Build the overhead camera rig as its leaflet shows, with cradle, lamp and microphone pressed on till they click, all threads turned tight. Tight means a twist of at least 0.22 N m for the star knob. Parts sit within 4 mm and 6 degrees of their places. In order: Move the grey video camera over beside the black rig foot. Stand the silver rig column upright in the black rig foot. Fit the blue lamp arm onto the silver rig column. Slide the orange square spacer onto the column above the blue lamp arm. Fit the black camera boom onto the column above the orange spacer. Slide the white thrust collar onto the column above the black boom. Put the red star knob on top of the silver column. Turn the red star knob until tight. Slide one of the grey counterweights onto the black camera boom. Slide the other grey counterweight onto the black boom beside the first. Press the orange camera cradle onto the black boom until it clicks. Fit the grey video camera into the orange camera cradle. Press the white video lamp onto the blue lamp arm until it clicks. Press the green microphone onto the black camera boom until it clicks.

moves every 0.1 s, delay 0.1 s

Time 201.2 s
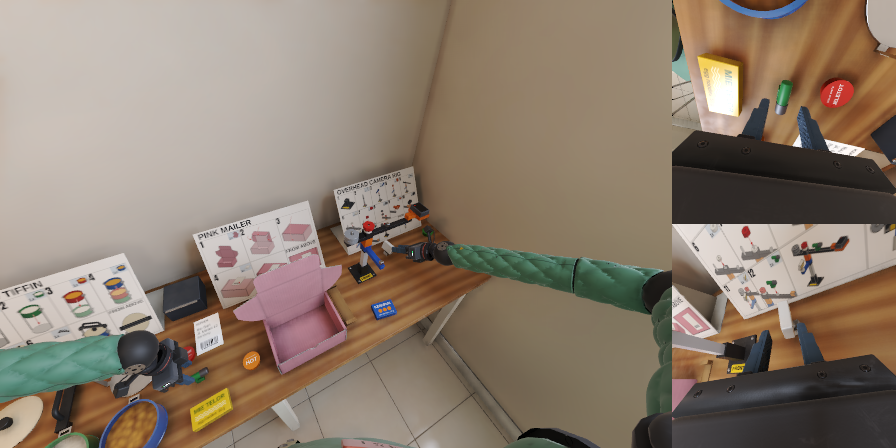C543 R565698422436553556576534555036e667603306 L397700305512599507448500585040e308568244

hold
hold
R501499499 L502499499
hold
R501499499
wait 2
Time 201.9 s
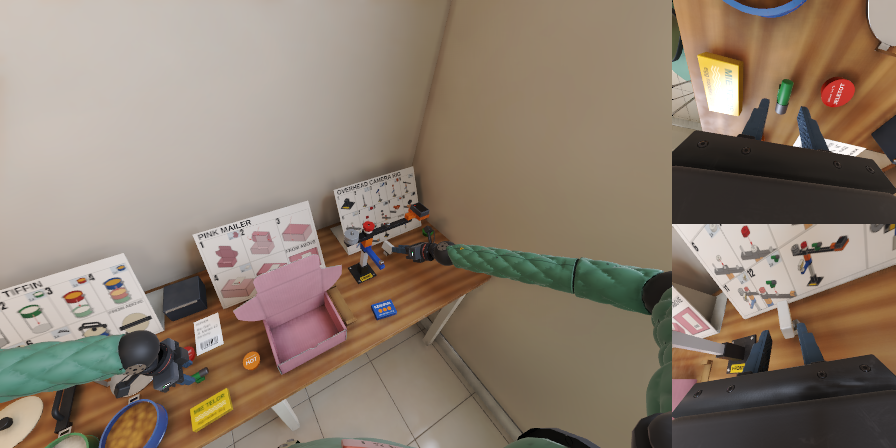C543 R566698422436553556576534555036e667603306 L397700305512599507448500585040e308568245

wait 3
R500499500
R499500502
R497502504500499500500
R494505507
R490508510500499500500
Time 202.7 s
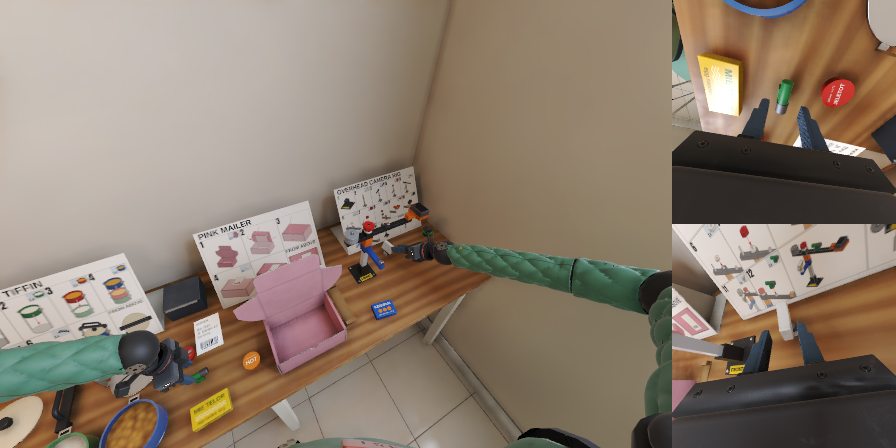C543 R565699423436553555576534555036e666604307 L397700305512599508448500585040e308568245

R488510512500499500500
R487509511
R489508509
R491506507
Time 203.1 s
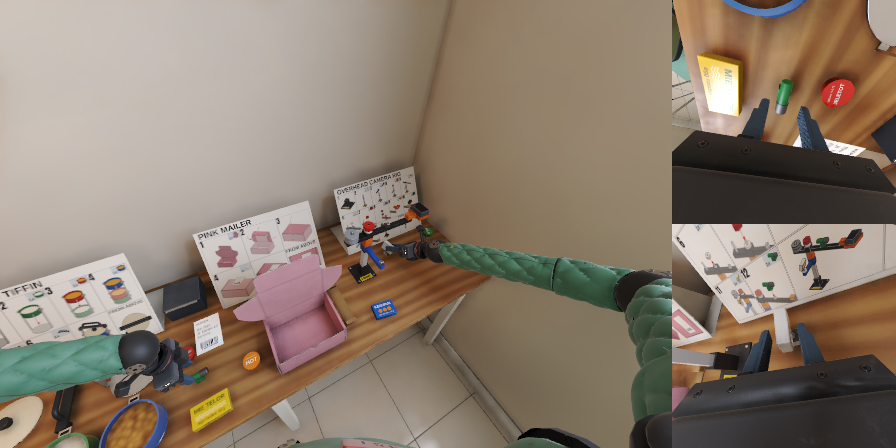C543 R560704428435553554575535556036e661609311 L397700305512599507448500585040e308568244

R495503504
R497501502
hold
hold
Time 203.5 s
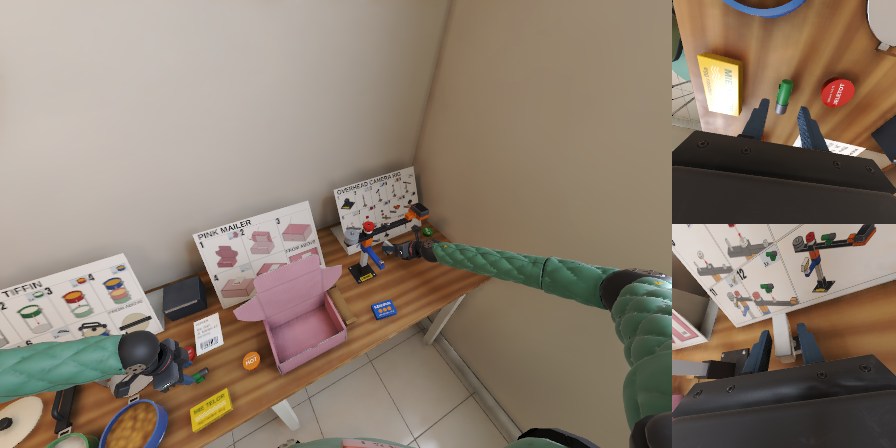C543 R557706431435553554575534556036e658612313 L397700305512599508448500585040e308568244

R501498499500500500464
hold
hold
R501499500
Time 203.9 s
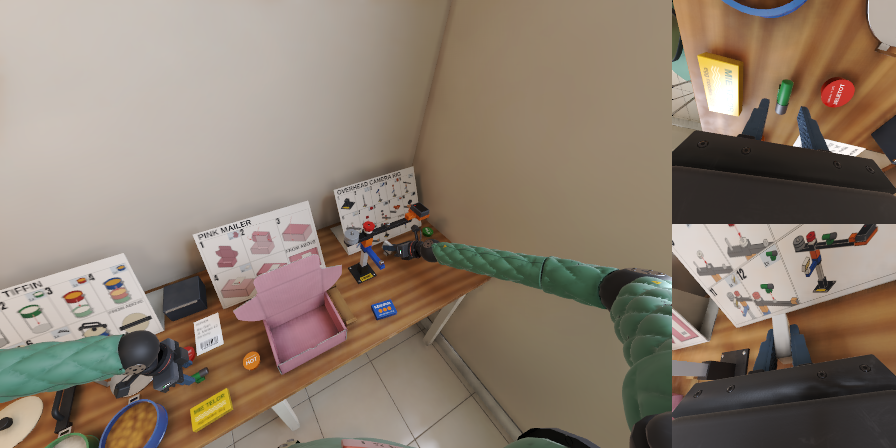C543 R557706431435553554575534556018e658611314 L397700305512599507448500585040e308568244

hold
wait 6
R501499498
R502498497
R504495494
